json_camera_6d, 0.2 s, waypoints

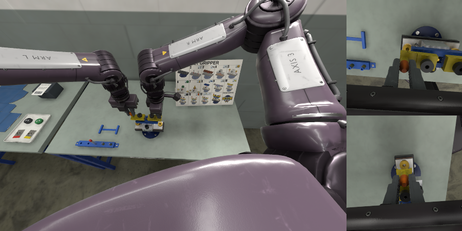R -70 -6 583, 0 54 84, -4 84 -54, 15. L -216 -12 591, 0 54 84, 100 3 -2, 15. Base. Camera 678, 0 -54 -84
{"right": {"position": [-0.070, -0.006, 0.583], "rotation": [0.999, 0.034, -0.020, -0.039, 0.842, -0.537], "gripper": 0.015}, "left": {"position": [-0.216, -0.012, 0.591], "rotation": [0.038, -0.840, 0.542, 0.999, 0.034, -0.017], "gripper": 0.015}, "base": [0.000, 0.000, 0.000]}

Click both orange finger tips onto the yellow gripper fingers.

{"right": {"position": [-0.071, -0.006, 0.585], "rotation": [0.999, 0.027, -0.025, -0.036, 0.839, -0.543], "gripper": 0.000}, "left": {"position": [-0.215, -0.011, 0.591], "rotation": [0.039, -0.838, 0.545, 0.999, 0.034, -0.020], "gripper": 0.000}, "base": [0.000, 0.000, 0.000]}
